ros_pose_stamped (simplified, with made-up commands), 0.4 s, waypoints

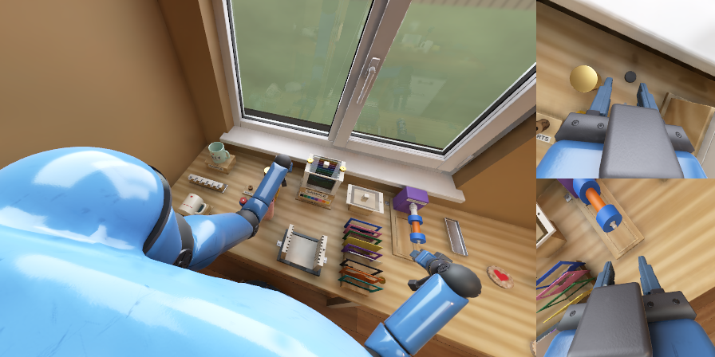R 508 -378 142, 53 -13 -84, -31 -95 -5, 45. L 697 279 80, 50 20 -84, 37 -93 0, 46. Base. Camera 95 36 842, 53 29 -79, 48 -88 0
right_pose: {position: {x: 0.5077, y: -0.3784, z: 0.1420}, orientation: {x: 0.946, y: -0.156, z: 0.285, w: 0.022}}
right_gripper: {position: 0.0446}
left_pose: {position: {x: 0.6974, y: 0.2788, z: 0.0798}, orientation: {x: -0.943, y: -0.179, z: -0.276, w: 0.052}}
left_gripper: {position: 0.0459}
base: {forward: 0.0000, left: 0.0000, turn_left: 0.000}

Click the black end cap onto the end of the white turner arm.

right_pose: {position: {x: 0.5077, y: -0.3785, z: 0.1420}, orientation: {x: 0.946, y: -0.156, z: 0.285, w: 0.022}}
left_pose: {position: {x: 0.7150, y: 0.2752, z: 0.0747}, orientation: {x: -0.943, y: -0.176, z: -0.277, w: 0.052}}
base: {forward: -0.0001, left: -0.0001, turn_left: 0.000}
